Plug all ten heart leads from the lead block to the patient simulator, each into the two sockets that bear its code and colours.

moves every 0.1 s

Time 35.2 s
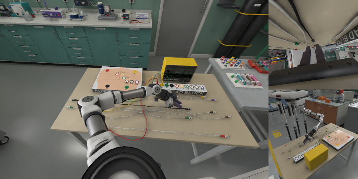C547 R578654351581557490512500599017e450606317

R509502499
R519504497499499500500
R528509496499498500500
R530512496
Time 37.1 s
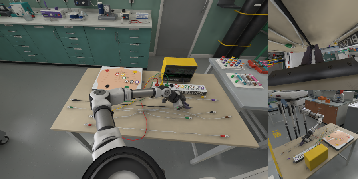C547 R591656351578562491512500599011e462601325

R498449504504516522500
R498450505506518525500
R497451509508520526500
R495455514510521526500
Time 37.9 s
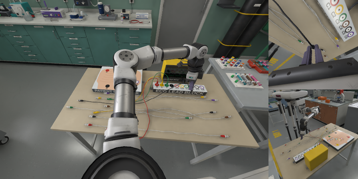C547 R586623364515598490561499580011e495559333

R483495543520521521500
R482499545521521519500
R482504547523521518500
R482510547523521516500
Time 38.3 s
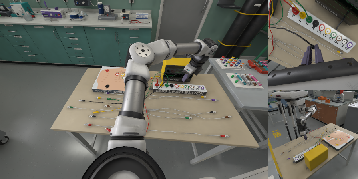C547 R579621382488598517581500559011e506553332

R484523544524520513500
R485535538523519511500
R490544526518516507500
R494546515512513504500
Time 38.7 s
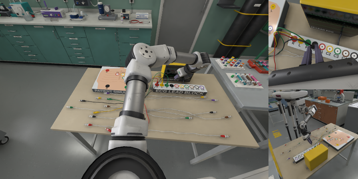C547 R573631396481585548593500536011e506555332

R497538507506507502500
R498526503
R499513502
hold
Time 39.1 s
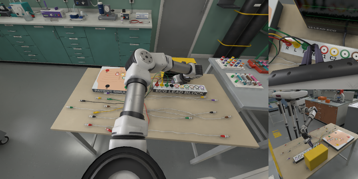C547 R572643398483582554595500530011e506560333

R500501500500501500500
hold
hold
R500504500
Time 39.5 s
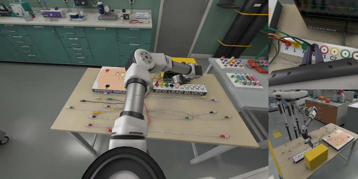C547 R572643398483582554596500529011e506560333

R500508500
R500512500
R501514501
R501517501
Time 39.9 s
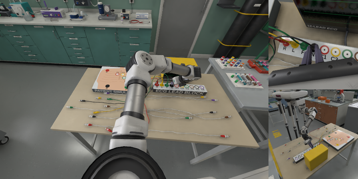C547 R573647398483582554596500529011e506562334

R500521500
R500520500
hold
R500507500
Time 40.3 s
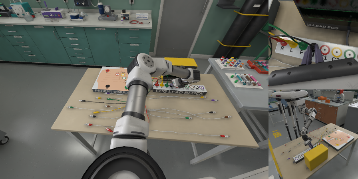C547 R573650399483581556596500529011e508564335

R500500500
R500498500
hold
hold
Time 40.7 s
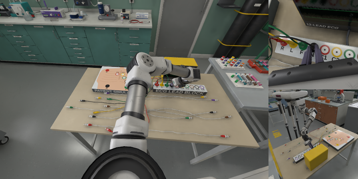C547 R573649398483582554596501529011e507563334

R500498500500500499510
R500498500500500500506
hold
hold
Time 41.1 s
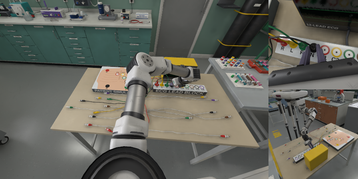C547 R573649398483582554596500529021e507563334

R501497496e501494499
R502490492500500499500
R505477484498498499500
R508463475495496498500
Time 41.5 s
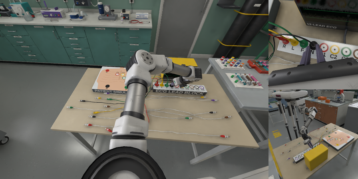C547 R573647396484583554596500529017e506560333

R513459464490492496500
R517462456484488494500
R520473451480485492500
R523484449478483490500
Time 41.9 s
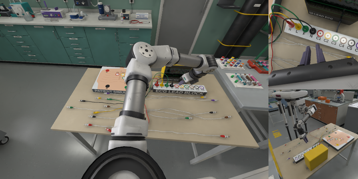C547 R580630379484592535590499544017e506553331

R524495449478482488500
R525501450478481486500
R524505452479480484500
R523508453479480482500
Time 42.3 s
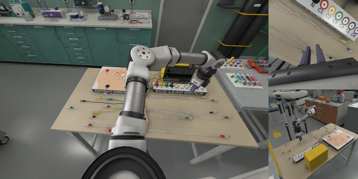C547 R589629362495600507578499563017e505557333

R521511455480480481500
R521513456482480480500
R521515457484480478500
R521516457486480477500e466529502
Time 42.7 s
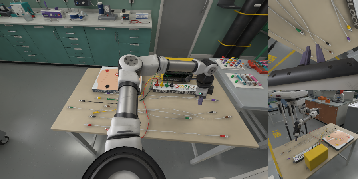C547 R598634343523596485557500582017e494568335

R521518457487480476500e468530500
R521519457489480476500
R520520459491481478500
R518519462494484480500
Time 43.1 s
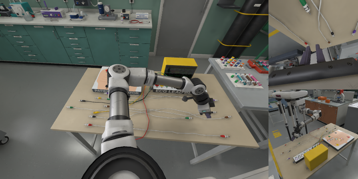C547 R607642324560578482529500596017e483578334

R516519465496486483500
R514520467497488484500e493547495
R514522467497489485500e489580487
R512519474498490489500
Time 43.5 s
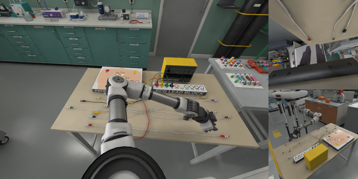C547 R613651310578562490513500599017e480595332

R509514483499493494500
R506508492500496498500
hold
R500501500
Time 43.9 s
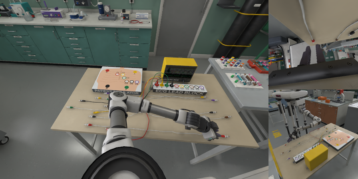C547 R616654305582557495506500600017e480611328

hold
hold
R510502499500501500500
R520504498
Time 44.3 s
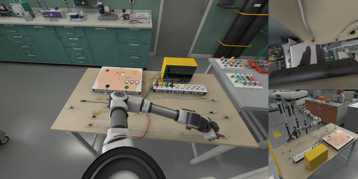C547 R618655304582557494507500600017e481611328

R530508497500502500500
R532511497500503500500
R525514498e527503501
R515515499e515506498
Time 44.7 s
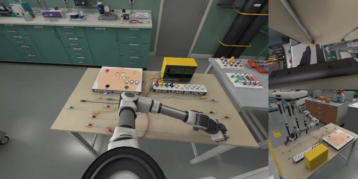C547 R629659304581558492510500599017e493613329

R506513500e506507497
R502509499500500499483e502505498
Re500503499
hold
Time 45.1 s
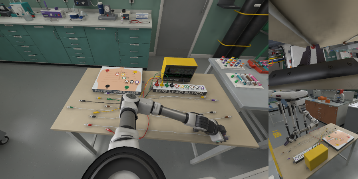C547 R630662303582557492510500599017e495615328

hold
R500501500500500501500
hold
hold
hold
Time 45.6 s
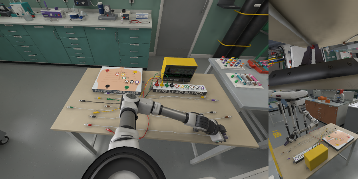C547 R630662304582557492510500599011e495615328

R499492501500500501500
R498482504500501503500
R494468511501504507500
R490460517501508511500
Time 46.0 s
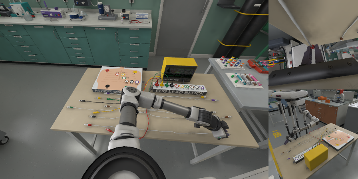C547 R628654307578562490513500599011e495606331

R486458526503511515500e505421516
R484463532503513517500e505444507
R480470538504514518500
R477475543505516519500
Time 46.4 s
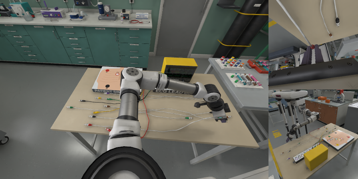C547 R621640321559579482530499596011e497581335

R476479545508517521500
R476482546509518522500
R476484546511518521500
R475486548512518521500
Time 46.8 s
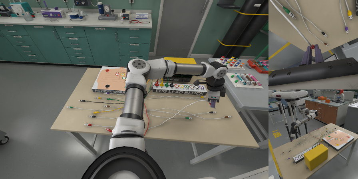C547 R611632340529594483552499585011e504570335

R475486548514517520500
R476486548515517520500
R475486548517518519500
R475487549518518518500
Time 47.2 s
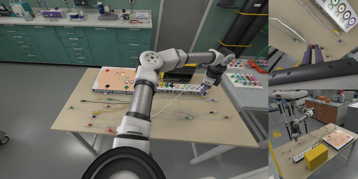C547 R601626359501600499572500570011e514561332

R474489551519517516500
R474490552519517514500
R473493554520517513500
R473497554520517512500
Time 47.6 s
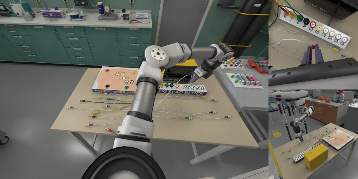C547 R592622377486596523585500553011e517555330

R475511551520515510500
R478528545519514508500
R484542533515513506500
R491548520511510504500
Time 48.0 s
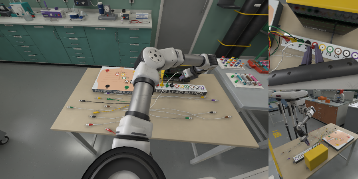C547 R583632396482585550594501533011e514557331

R496542509506506501500
R498530504503503500500
R499516501
R500507500
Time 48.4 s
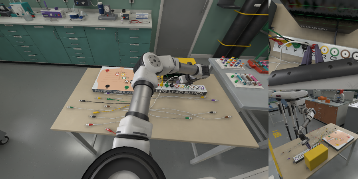C547 R582643397484582554596500529011e514563333

hold
hold
R500501500
R500504500
R500508501
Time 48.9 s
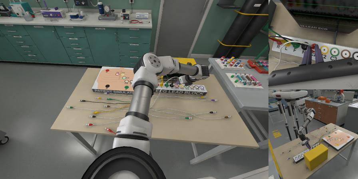C547 R582644398484582554596500529011e514564333

R500512501
R500515500
R501518500
R500521500
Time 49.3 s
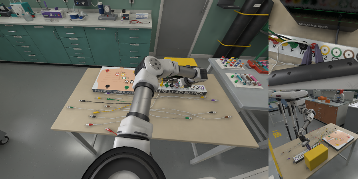C547 R582649398483582555596500530011e515567333

R500519500
hold
R500507500
R500500500
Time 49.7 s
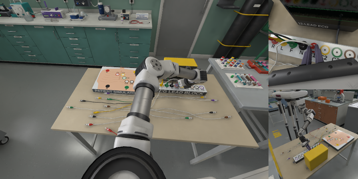C547 R582650398483581556596500529011e515567333

R500499500
hold
hold
hold
R500499500500500500510
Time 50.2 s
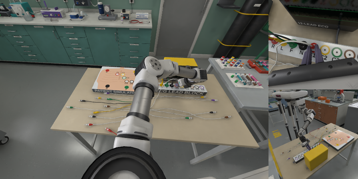C547 R582650398483582554596500529011e515567333

R500499500500500500506
hold
hold
hold
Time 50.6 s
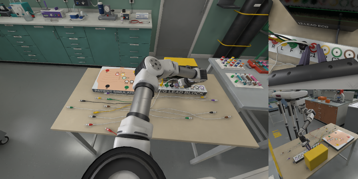C547 R582649398483582554596500529021e515567333

hold
R500498499
R501492495
R503483489499499500500
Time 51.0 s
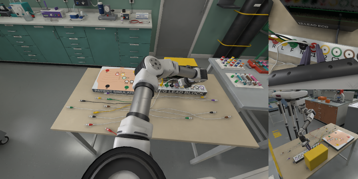C547 R582648397483582554596500529017e514566333

R507471480495496498500
R510462474490491497500
R515461472483485493500
R521467472478480490500
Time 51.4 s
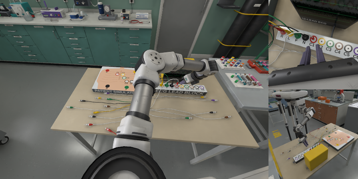C547 R586635388482589542592499540017e515560332

R527478476476477487500
R532487479476476485500
R534496482477476483500
R535502485479475481500
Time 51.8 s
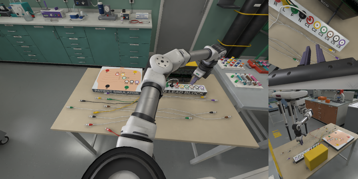C547 R598628379494600507573500568017e523565331

R533508487481475478500
R531512488483475477500
R527517491485475476500
R525522492488475475500
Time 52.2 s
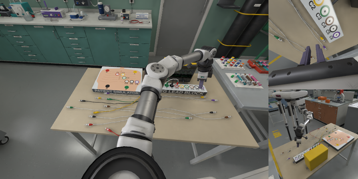C547 R611633374527595486545500589017e520575332

R519529496491475474500
R514534498493475474500
R508536501495478476500
R504534502497482480500
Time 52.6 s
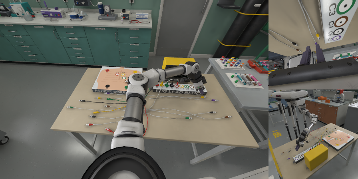C547 R618646373561578491513500599017e503590335

R501527502499487487500
R500520501500491494500
R500510500
hold
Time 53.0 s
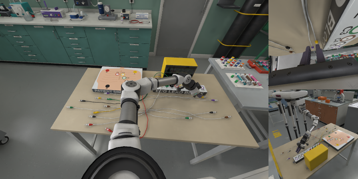C547 R618655373571570500500500600017e496598333

hold
R509502502
R519504504
R528509505500499500500
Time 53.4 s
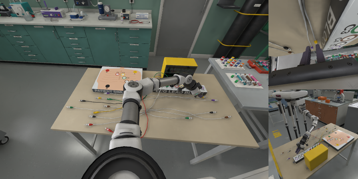C547 R620655374571570500500500600017e501599333

R529513506
R522516504
R512515503
R505513501
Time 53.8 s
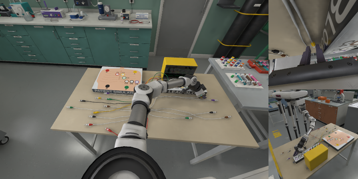C547 R630661376571571500499500600017e511602331

R502508501500500500483
hold
hold
hold
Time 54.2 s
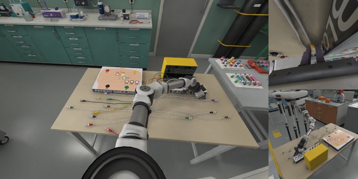C547 R630662376571570501499500600012e513603331

hold
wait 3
R500494497500500502500
R499483495500501505500
R493467493501507512500
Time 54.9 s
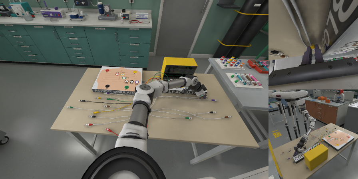C547 R630660375569572501499500600011e512600331

R486459491501515520500
R479457491503521526500
R473461494505524529500
R469466498509525530500
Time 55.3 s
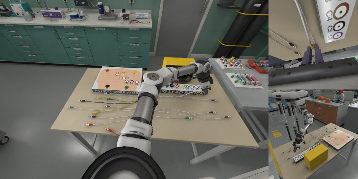C547 R623644373542590491524499597011e521583332

R467470503511525530500
R467475508514525529500
R467478513516525528500
R468482518518525527500
